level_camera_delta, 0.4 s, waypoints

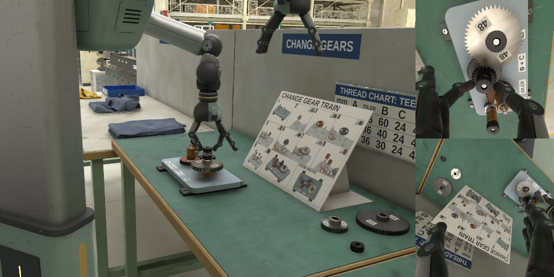R 212 28 1069, 0 100 0, -91 0 42, 126, tips 0 -75 145, 23 74 147, 0 74 147, -23 74 147. L 5 344 1240, 0 100 0, -99 0 -14, 30, tips 0 24 144, 23 -87 142, 0 -24 146, -23 -87 141. Base. Camera 450, 0 25 97, 100 -2 0

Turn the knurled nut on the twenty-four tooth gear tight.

R500500500 L500501500501429500494t500498501i500484487m500504501r500484488 B500500500
